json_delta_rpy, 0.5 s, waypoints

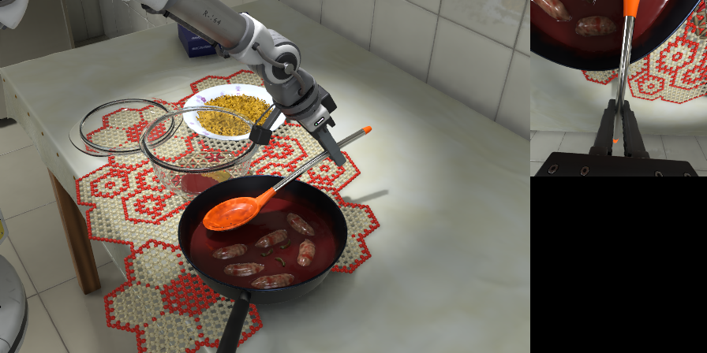R 564 400 108, 39 31 -86, -62 78 0, 11. Camera 601 -445 718, -14 77 -62, 98 18 0

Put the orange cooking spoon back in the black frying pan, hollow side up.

{"arm": {"position": {"x": -0.4, "y": -0.5, "z": -31.7}, "rotation": {"roll": 0.0, "pitch": -0.1, "yaw": 0.0}, "grip": 0.00}}
